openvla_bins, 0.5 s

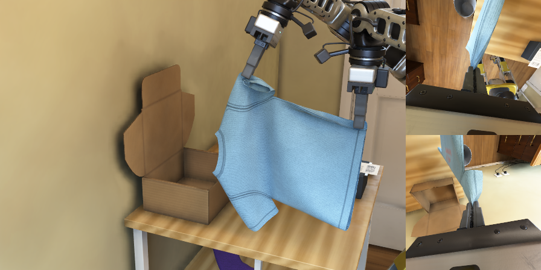R 99 -137 1067, -42 89 18, -25 8 -97, 3. L 320 -28 995, 1 94 34, 41 -31 86, 3. Base. Camera 652, 0 -94 -34

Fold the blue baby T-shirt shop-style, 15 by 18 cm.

128 128 128 128 128 128 3 128 127 127 128 128 128 2 128 128 128
